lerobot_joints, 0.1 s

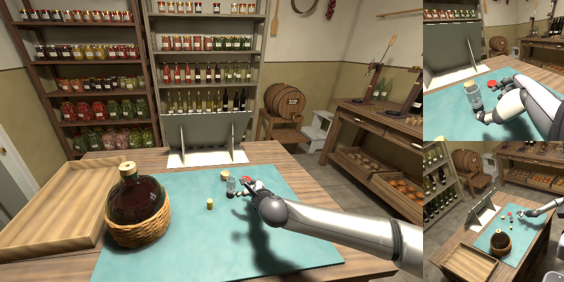R joints 122 69 51 122 30 54 -28, 570 -211 98, 65 48 -59, 59 -81 -1, 34, tips 13 7 104, 13 71 105, 5 36 62, -8 34 55. Torso joints 656. Base. Camera 140 -20 536, 86 -17 -48, -19 -98 0
{"j1.pos": 121.5, "j2.pos": 69.4, "j3.pos": 51.5, "j4.pos": 121.9, "j5.pos": 30.5, "j6.pos": 53.7, "j7.pos": -28.3, "grip.pos": 43, "thumb_x.pos": 12.8, "thumb_y.pos": 6.9, "thumb_z.pos": 104.5, "index_x.pos": 12.6, "index_y.pos": 71.0, "index_z.pos": 105.4, "middle_x.pos": 4.8, "middle_y.pos": 36.4, "middle_z.pos": 62.2, "ring_x.pos": -8.3, "ring_y.pos": 33.8, "ring_z.pos": 55.4, "t1.pos": 655.7, "forward.pos": 0.0, "left.pos": 0.0, "turn_left.pos": 0.0}

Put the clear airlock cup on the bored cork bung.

{"j1.pos": 118.1, "j2.pos": 67.5, "j3.pos": 51.4, "j4.pos": 118.0, "j5.pos": 27.5, "j6.pos": 51.5, "j7.pos": -25.7, "grip.pos": 44, "thumb_x.pos": 12.9, "thumb_y.pos": 6.0, "thumb_z.pos": 104.4, "index_x.pos": 12.5, "index_y.pos": 72.0, "index_z.pos": 105.3, "middle_x.pos": 4.8, "middle_y.pos": 36.5, "middle_z.pos": 61.8, "ring_x.pos": -8.3, "ring_y.pos": 33.8, "ring_z.pos": 55.8, "t1.pos": 655.6, "forward.pos": 0.0, "left.pos": 0.0, "turn_left.pos": 0.0}
